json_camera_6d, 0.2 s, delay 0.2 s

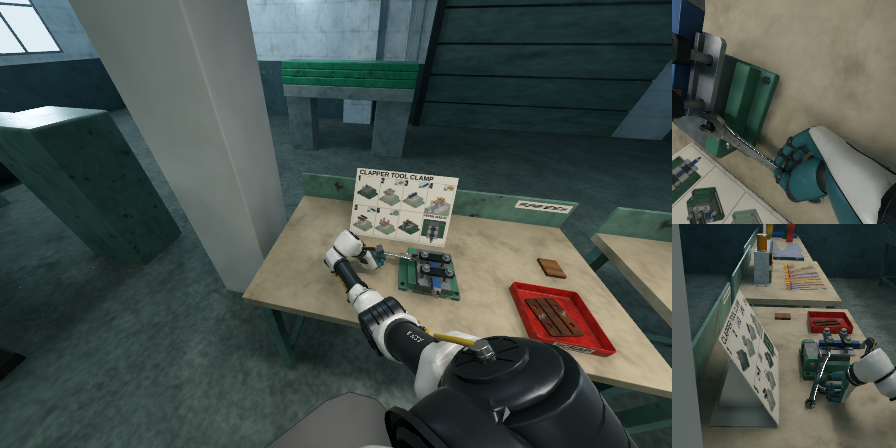R 182 116 904, 61 -25 75, 12 97 23, 0, tips 18 45 121, 25 59 124, 5 59 123, -10 40 67, -22 39 59. Base. Camera 1568, 0 -76 -65
{"arm": {"position": [0.182, 0.116, 0.904], "rotation": [0.784, 0.045, -0.619, 0.123, 0.966, 0.226], "gripper": 0.000, "thumb": [0.018, 0.045, 0.121], "index": [0.025, 0.059, 0.124], "middle": [0.005, 0.059, 0.123], "ring": [-0.010, 0.040, 0.067], "little": [-0.022, 0.039, 0.059]}, "base": [0.000, 0.000, 0.000]}

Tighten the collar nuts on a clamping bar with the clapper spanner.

{"arm": {"position": [0.182, 0.096, 0.887], "rotation": [0.784, 0.047, -0.619, 0.121, 0.966, 0.227], "gripper": 0.000, "thumb": [0.021, 0.069, 0.108], "index": [0.022, 0.046, 0.118], "middle": [0.005, 0.046, 0.117], "ring": [-0.010, 0.040, 0.067], "little": [-0.022, 0.039, 0.059]}, "base": [0.000, 0.000, 0.000]}
